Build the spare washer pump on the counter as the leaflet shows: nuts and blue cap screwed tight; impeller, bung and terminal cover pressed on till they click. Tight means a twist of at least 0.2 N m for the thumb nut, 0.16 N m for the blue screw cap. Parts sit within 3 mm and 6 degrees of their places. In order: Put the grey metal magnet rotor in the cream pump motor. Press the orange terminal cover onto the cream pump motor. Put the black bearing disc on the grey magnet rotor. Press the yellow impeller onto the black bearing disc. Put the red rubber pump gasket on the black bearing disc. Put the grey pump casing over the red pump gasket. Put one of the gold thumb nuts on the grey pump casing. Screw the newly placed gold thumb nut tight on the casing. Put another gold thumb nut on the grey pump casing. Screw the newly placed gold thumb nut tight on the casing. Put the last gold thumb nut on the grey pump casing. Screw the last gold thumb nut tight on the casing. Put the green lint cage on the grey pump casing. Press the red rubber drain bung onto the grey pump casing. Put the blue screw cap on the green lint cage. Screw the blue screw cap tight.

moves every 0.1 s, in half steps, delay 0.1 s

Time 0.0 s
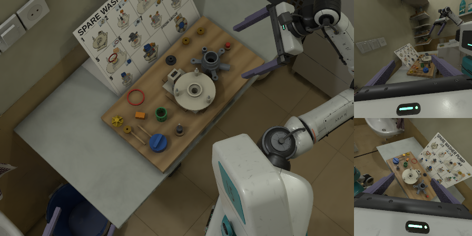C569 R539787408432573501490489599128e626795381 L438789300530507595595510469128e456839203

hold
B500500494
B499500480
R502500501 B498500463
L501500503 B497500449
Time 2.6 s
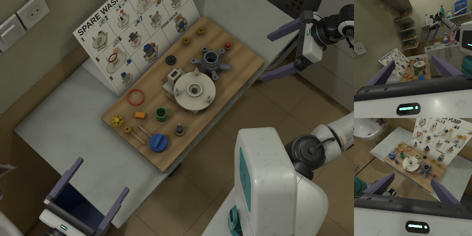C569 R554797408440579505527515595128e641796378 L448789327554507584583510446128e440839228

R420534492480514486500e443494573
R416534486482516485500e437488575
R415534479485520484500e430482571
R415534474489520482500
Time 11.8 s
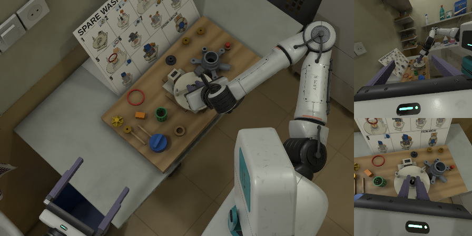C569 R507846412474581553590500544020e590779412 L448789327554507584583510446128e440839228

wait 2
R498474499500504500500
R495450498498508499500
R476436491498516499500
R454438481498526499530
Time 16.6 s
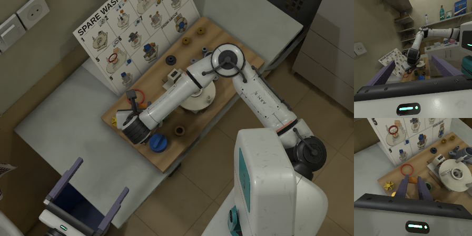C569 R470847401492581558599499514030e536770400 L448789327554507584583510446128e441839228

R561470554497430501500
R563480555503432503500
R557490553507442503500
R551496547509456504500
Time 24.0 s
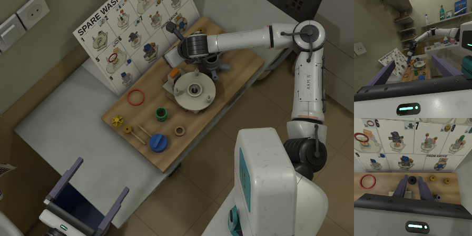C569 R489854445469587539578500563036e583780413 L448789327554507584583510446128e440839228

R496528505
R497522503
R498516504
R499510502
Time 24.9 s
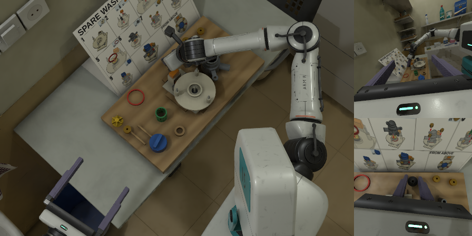C569 R488859446469587539578500563036e582781413 L448789327554507584583510446128e440839228

hold
hold
hold
hold
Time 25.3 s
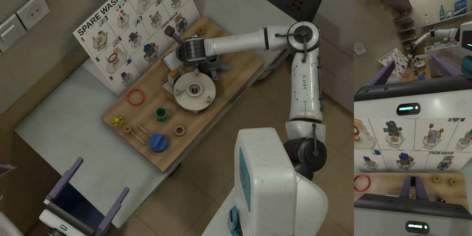C569 R488859446469587539578500563016e582781413 L448789327554507584583510446128e440839228

hold
R500480500
R501458498e506482496
R507440490500502500500e511476494
R511428481500504500500e519476493
R519426467500504500500
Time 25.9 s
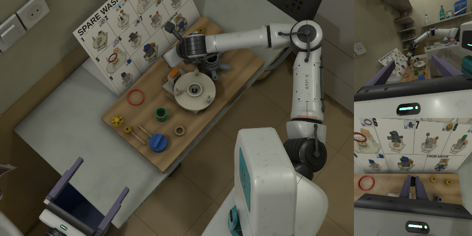C569 R489849444469586540579500562016e585777412 L448789327554507584583510446128e440839228

R528432453500504500500
R536446440500504500500
R541460429498504499500
R544474423499504497500
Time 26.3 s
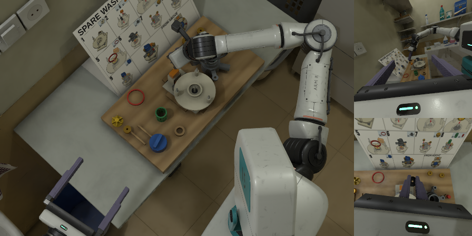C569 R497834431469586541581501559016e592775410 L448789327554507584583510446128e440839228

R545484422499504497500e525494494
R542496427498504499500e520496494
R538510436498504499500e515500496
R526522457
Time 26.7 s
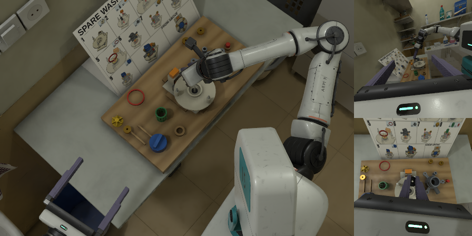C569 R505832416471586542582500557016e597775409 L448789327554507584583510446128e441839228

R513528477
R504520491
hold
R501502498
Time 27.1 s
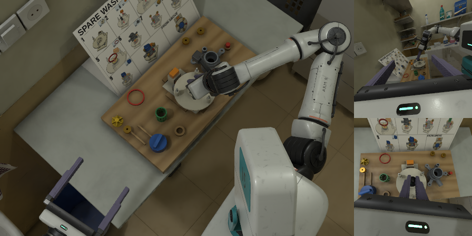C569 R507836412471586541582500557016e597776409 L448789327554507584583510446128e441839228

hold
R500500500
hold
R500504500
R500516500
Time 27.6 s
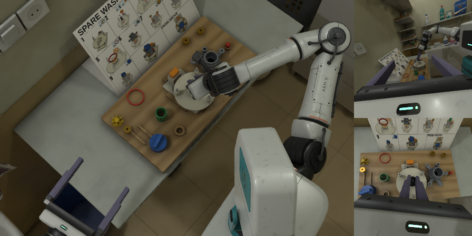C569 R507837412471587541582500557016e597776409 L448789327554507584583510446128e441839228

R500520500
R498514499
R498508499
R500504500
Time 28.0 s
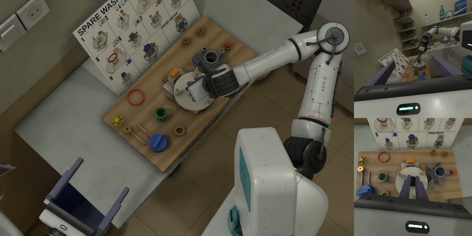C569 R507840411471587541582500557016e597777410 L448789327554507584583510446128e441839228

hold
hold
R500514500
R500528500
R500530500
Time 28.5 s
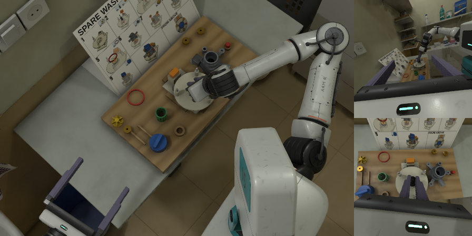C569 R507843411472586541582500557016e597778410 L448789327554507584583510446128e441839228

R500524500
R500514500
hold
hold
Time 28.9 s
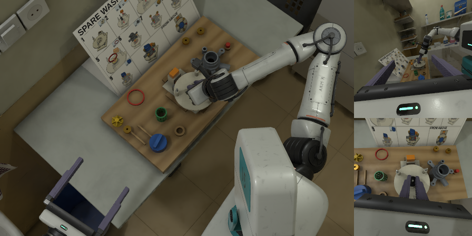C569 R507846412471586542582500557016e596779410 L448789327554507584583510446128e441839228

R500502500500500500511
hold
hold
hold
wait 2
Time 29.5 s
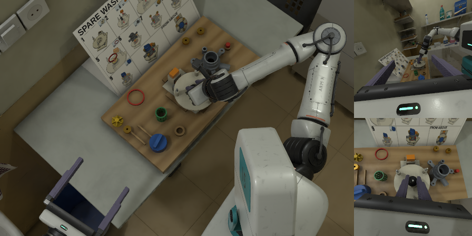C569 R507847412471586541582500557027e596779410 L448789327554507584583510446128e441839228

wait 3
R498478499500498500500
R495454498500494500500
R479440493498488499500e498472495
R458438485497480501500
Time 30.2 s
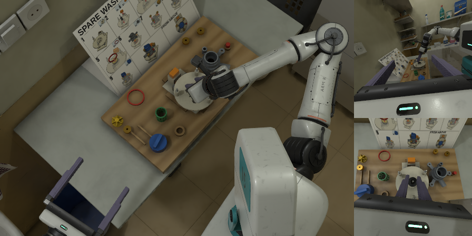C569 R505838411469587539579500561027e596776410 L448789327554507584583510446128e441839228

R432458475499474502500
R417482471499470502530
R413502469498466504500
R417514469500466504500
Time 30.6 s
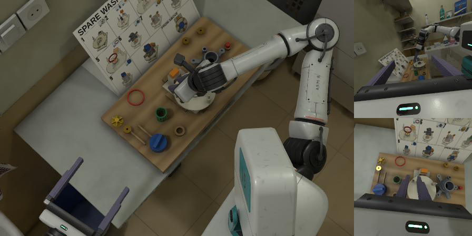C569 R488833405460587531564502577027e586771410 L448789327554507584583510446128e440839228

R421522470501466507500e451496502
R423526471503466508500
R425530472503468508500
R423530471502468510500
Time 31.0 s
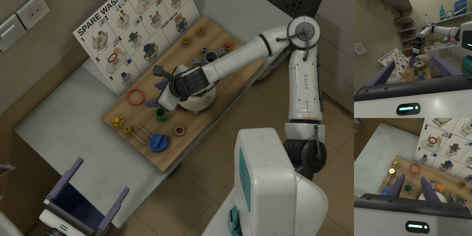C569 R471838399450584521543503590057e574771411 L448789327554508584583510446128e440839228

R418534471504468511500
R417536471506468511500e442516498
R421538470507472510500e441516495
R430538475505478509500e443520494
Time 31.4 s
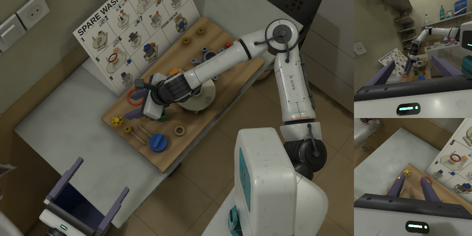C569 R453846392441580511520501598057e561774411 L448789327554508584583510446128e440839228

R448534483503486508500
R469528490502492505500
R485518493
R496506498
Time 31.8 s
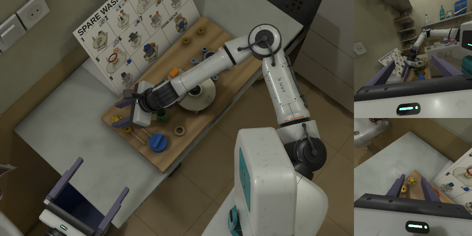C569 R445852390438578508513500599057e554777410 L448789327554508584583510446128e441839228

hold
hold
R496516500500494500500
R491530500500490500500
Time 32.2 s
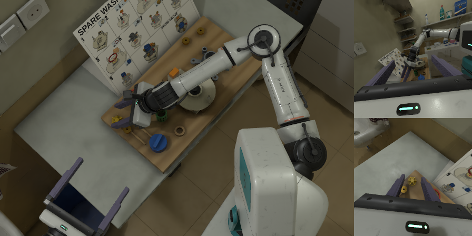C569 R444853390438578507511500599057e554778410 L448789327554507584583510446128e441839228

R491534500500490500500
R493530501500492500500
R496524500500494500500
R496518500500496500500
